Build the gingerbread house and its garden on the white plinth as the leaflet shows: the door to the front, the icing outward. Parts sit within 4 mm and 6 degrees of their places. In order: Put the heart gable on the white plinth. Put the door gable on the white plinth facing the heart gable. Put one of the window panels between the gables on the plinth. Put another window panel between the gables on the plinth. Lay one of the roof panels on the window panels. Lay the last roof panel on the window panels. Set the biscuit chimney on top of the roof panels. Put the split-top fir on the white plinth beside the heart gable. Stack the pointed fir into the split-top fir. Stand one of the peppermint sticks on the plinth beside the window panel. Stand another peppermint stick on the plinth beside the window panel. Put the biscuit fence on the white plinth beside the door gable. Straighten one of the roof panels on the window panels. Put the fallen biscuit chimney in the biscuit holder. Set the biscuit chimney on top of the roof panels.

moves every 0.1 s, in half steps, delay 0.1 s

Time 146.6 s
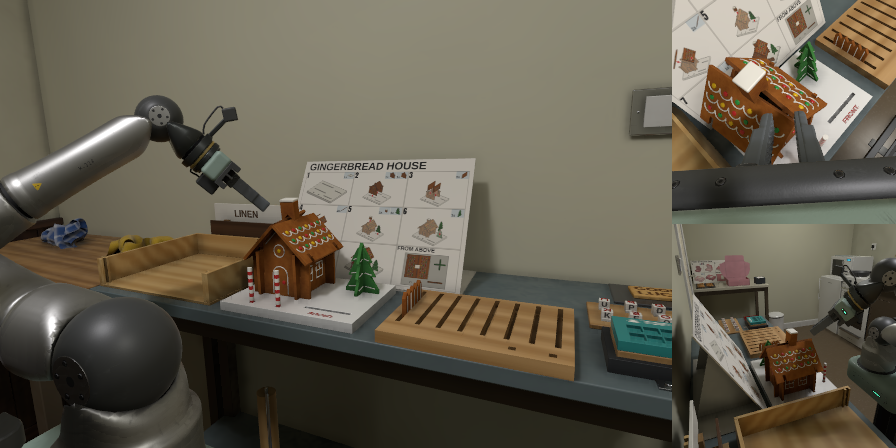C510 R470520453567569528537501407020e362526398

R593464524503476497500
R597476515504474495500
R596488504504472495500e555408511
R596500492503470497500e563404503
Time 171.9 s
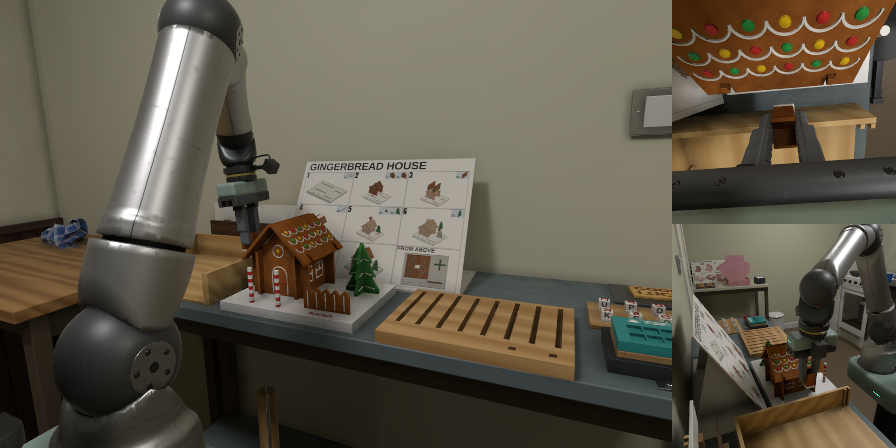C510 R453541474507600499453502412021e459460388

R533418472523514514500
R544430460526516518500
R550444456528516518500
R558454450528516518500
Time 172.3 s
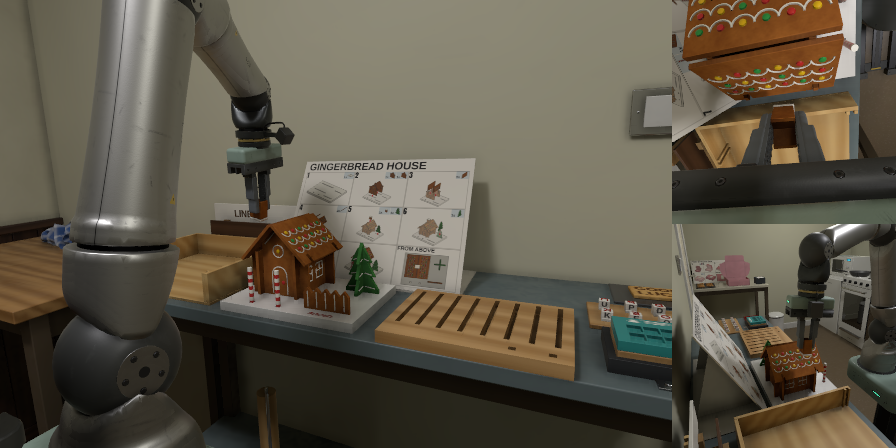C510 R462525466496598518442512419021e450453367

R561464447528516518500
R564474444528516518500
R566482440528516518500
R570490440528516516500
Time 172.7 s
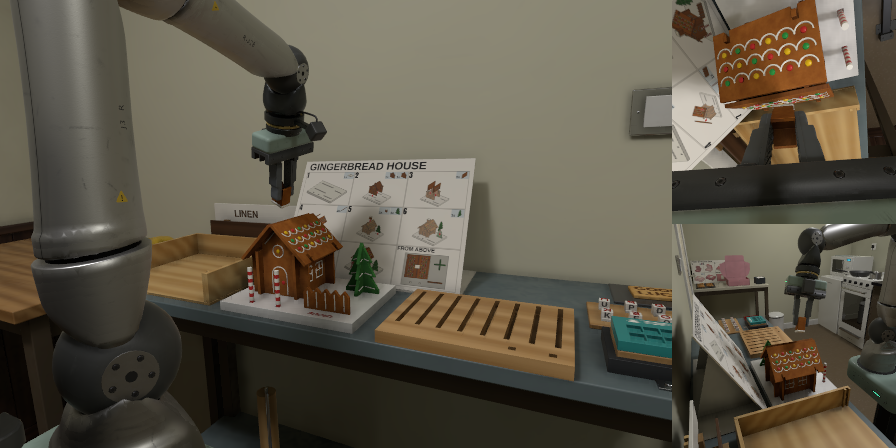C510 R476519454486591540430520431021e438452354

R570496440526516518500
R571502438526516518500
R573508437528516518500
R573514437528516518500
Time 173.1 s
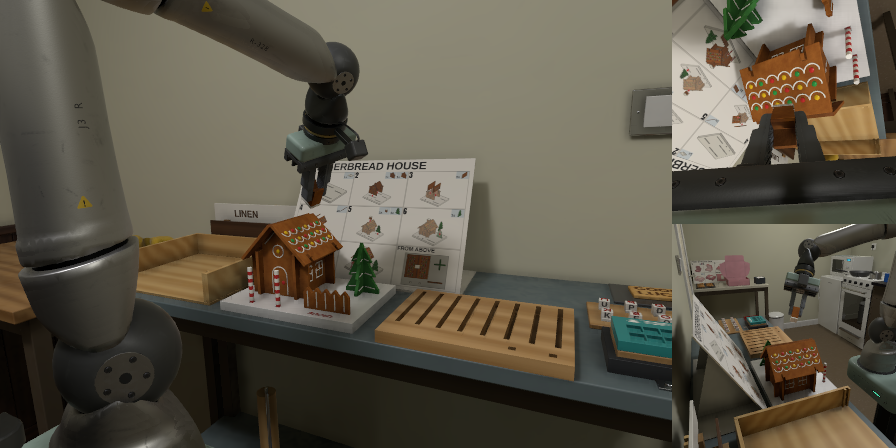C510 R493519440481577560420523445021e435452350

R573520437526516518500
R573526437526516516500
R571530438526516516500
R570534440526516518500
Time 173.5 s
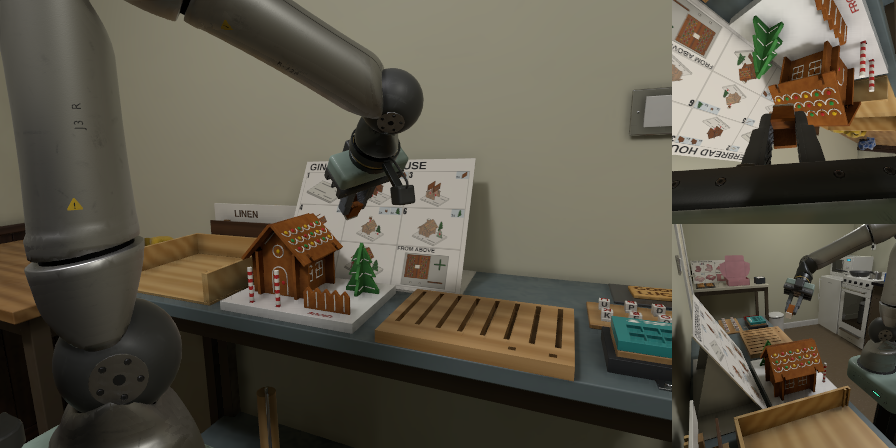C510 R509524426480560577411521460021e443452352

R570538440526514518500
R567544441526514518500
R567548443526516516500
R564554446526516516500
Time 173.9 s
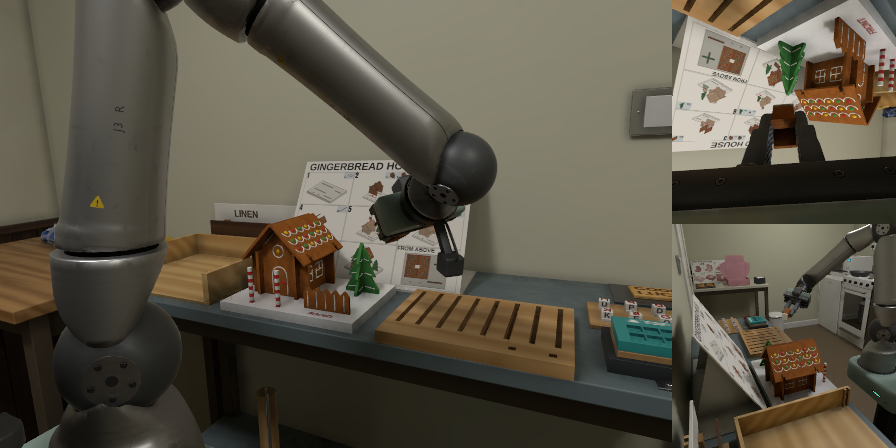C510 R524533412483541590404516475021e463454356

R561558447528516518500e621536500
R558564450528516518500e624546491
R552568455526516516500
R542570466524514515500
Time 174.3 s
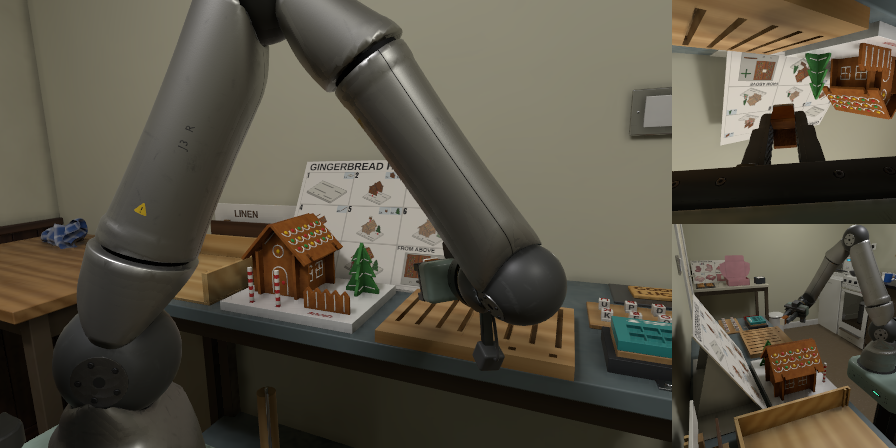C510 R537548401491519598401506490021e490464355

R530566475519512513500
R518552485512508508500
R508534494
R503518499
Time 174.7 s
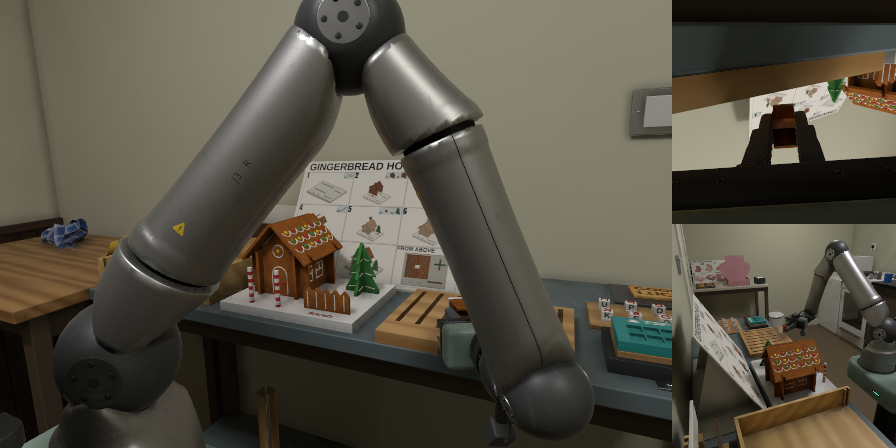C510 R542559397496508600400500496021e505474353

R500506500500500500500
hold
hold
R498506499
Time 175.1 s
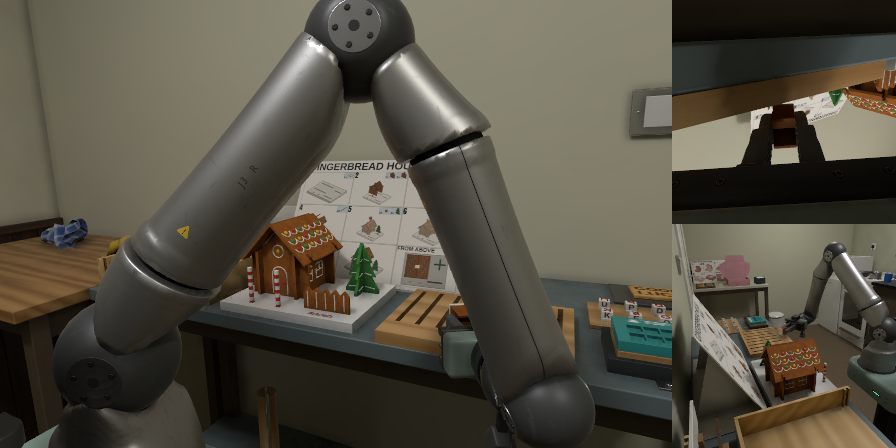C510 R542560397496508600400500496021e506475353

R498514499
R500518500
R500514500500500500517
R498508499
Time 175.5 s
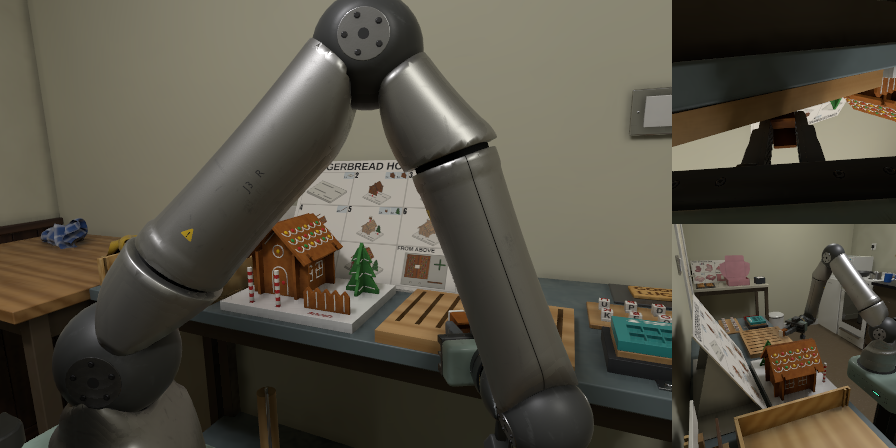C510 R542563397496508600400500496035e508477353

hold
hold
hold
R500500500494500500500
R500500500485500501500
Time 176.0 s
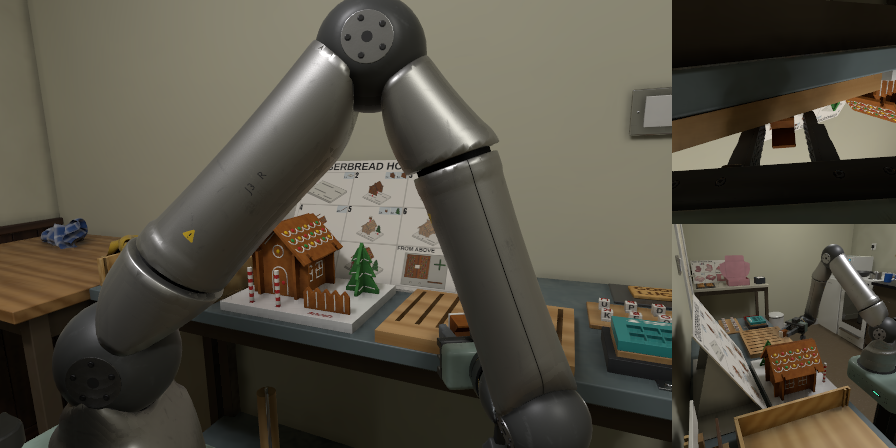C510 R542564397496509600400500496038e507476353

R499500502475500500500
R502498501466500499500
R501498498465500498500
R500498500465500498500
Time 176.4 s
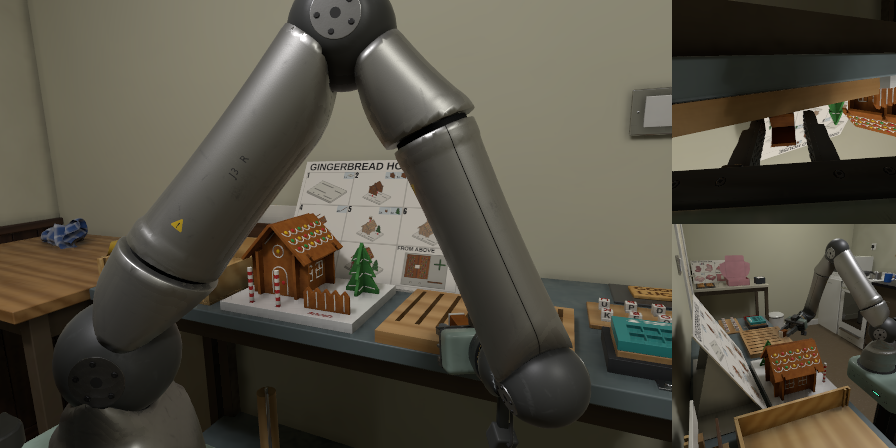C510 R542563397496529596400500496038e497469357

R500498500462500499500
R500498500462500499500
R500498500465500498500
R500500500465500498500
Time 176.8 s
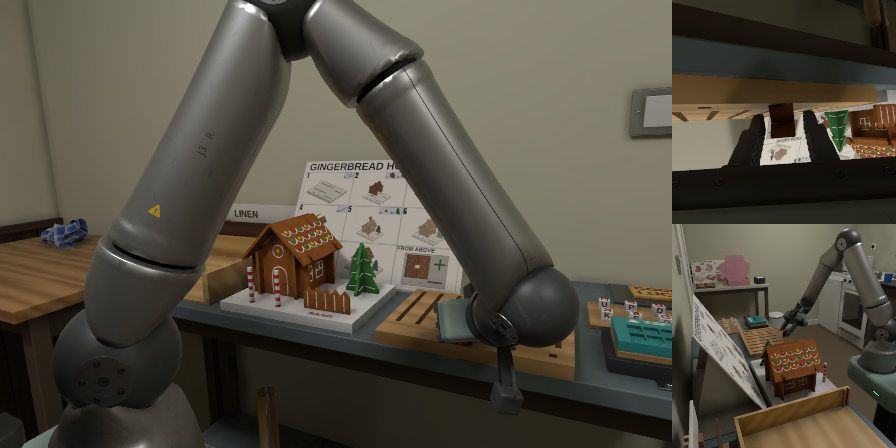C510 R542563397496555584400500496038e485462360

R501500498465500498500
R500498500465500498500
R498500499462500499500
R501500498462500499500
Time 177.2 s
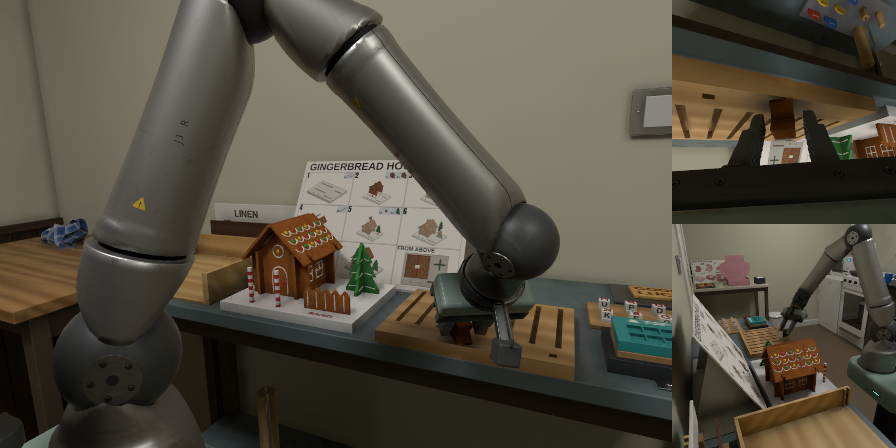C510 R542563397497575566400500496038e475458362

R503500499465500498500
R500500500465498498500
R498500499465498498500
R500500500465500498500
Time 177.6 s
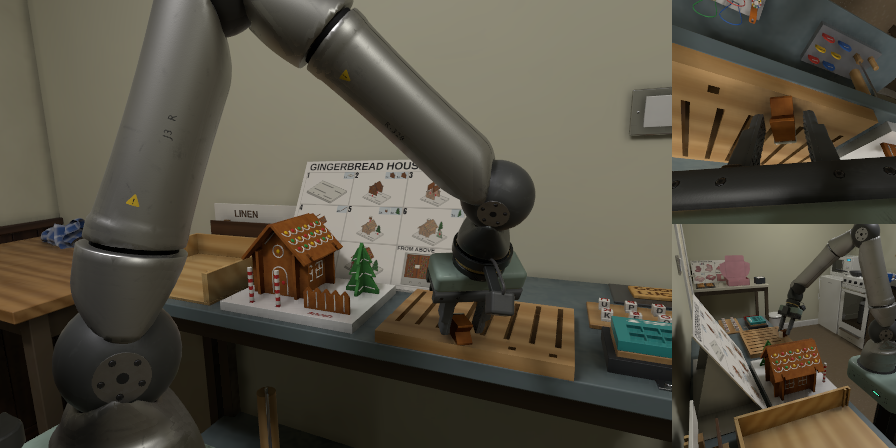C510 R542563397498591542400500495038e470456365

R500500500465500498500
R500502500464500500500
R500502500464500500500
R500502500465500498500
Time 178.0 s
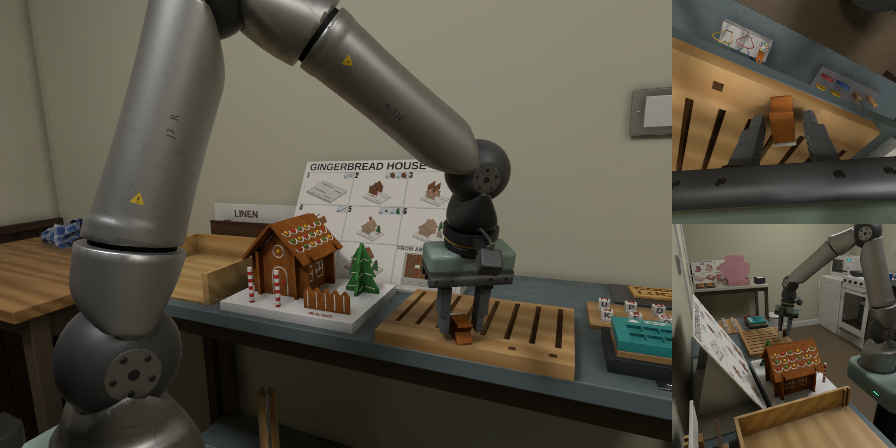C510 R542563397499599516400500495038e468457370

R500502500463500497500
R500502500463500497500
R501502498465500498500
R499502497464500500500
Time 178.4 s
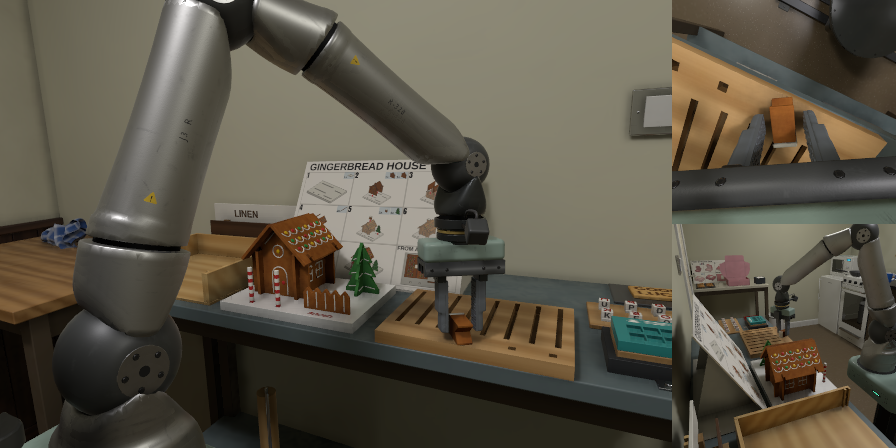C510 R542564397501599488400500495038e469459378

R500502500464500500500
R500502500465500498500
R500502500465500498500
R500502500465500498500
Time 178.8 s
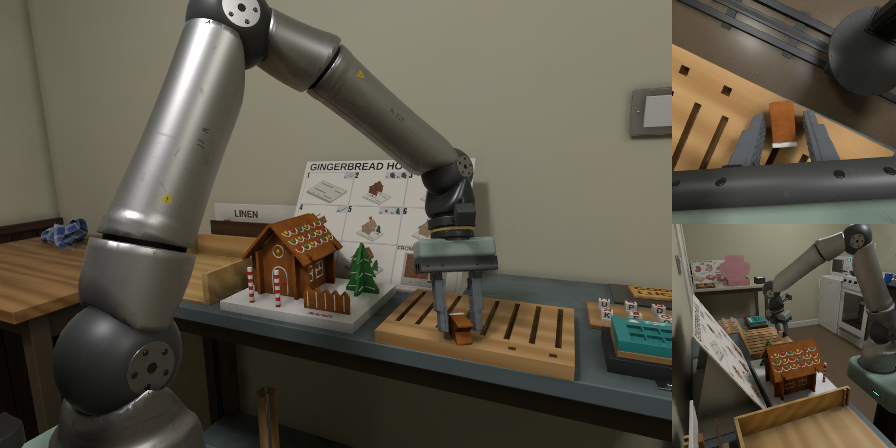C510 R542564396502592462400500495038e471463389

R501502498465500498500
R500502500466500499500
R500502500475500500500
R500502500484500498500
